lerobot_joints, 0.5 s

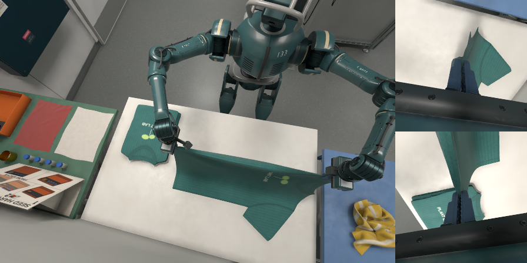R joints 114 40 -114 68 -71 89 -66, 564 -311 1077, 1 0 -100, 100 0 1, 4. L joints 113 43 -112 70 108 -90 -67, 556 322 1077, 0 0 -100, 100 0 0, 4. Torso joints 416. Base. Camera 762 -108 1886, -33 -14 -93, -23 97 -6
{"right_j1.pos": 113.6, "right_j2.pos": 40.4, "right_j3.pos": -114.0, "right_j4.pos": 68.4, "right_j5.pos": -70.7, "right_j6.pos": 88.8, "right_j7.pos": -65.9, "right_grip.pos": 3, "left_j1.pos": 113.1, "left_j2.pos": 42.7, "left_j3.pos": -112.4, "left_j4.pos": 69.6, "left_j5.pos": 108.2, "left_j6.pos": -90.2, "left_j7.pos": -66.7, "left_grip.pos": 3, "t1.pos": 416.3, "forward.pos": 0.0, "left.pos": 0.0, "turn_left.pos": 0.0}

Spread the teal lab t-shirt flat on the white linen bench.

{"right_j1.pos": 109.8, "right_j2.pos": 33.1, "right_j3.pos": -112.8, "right_j4.pos": 53.7, "right_j5.pos": -70.1, "right_j6.pos": 90.0, "right_j7.pos": -72.6, "right_grip.pos": 2, "left_j1.pos": 109.3, "left_j2.pos": 35.2, "left_j3.pos": -110.8, "left_j4.pos": 54.9, "left_j5.pos": 108.3, "left_j6.pos": -91.5, "left_j7.pos": -73.1, "left_grip.pos": 2, "t1.pos": 416.3, "forward.pos": -34.0, "left.pos": 0.0, "turn_left.pos": 0.0}
